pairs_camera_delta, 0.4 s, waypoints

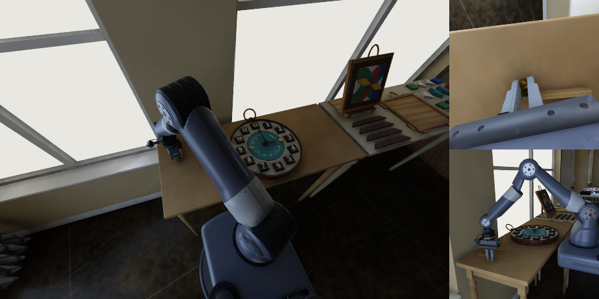R -246 43 854, 0 59 81, -47 -71 52, 15. Base. Camera 734, 0 -58 -81

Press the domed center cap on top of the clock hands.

position x=+41 y=-25 z=-24 rotation rx=+0.1 ry=-0.1 rz=+0.1 grip=-15 | base forward=+0 left=+0 turn_left=+0.0
